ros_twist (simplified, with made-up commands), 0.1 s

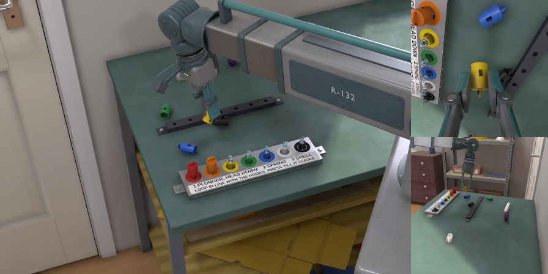R 560 -226 100, -20 -3 -98, 85 -50 -16, 21. Base. Camera 82 825 1059, 31 -67 -67, -92 -38 -5

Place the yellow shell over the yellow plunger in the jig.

twist: {linear: {x: -0.120, y: 0.142, z: -0.023}, angular: {x: -1.08, y: 0.41, z: -0.21}}
gripper: {position: 0.000}
cmd_vel: {linear: {x: 0.000, y: 0.000}, angular: {z: 0.00}}
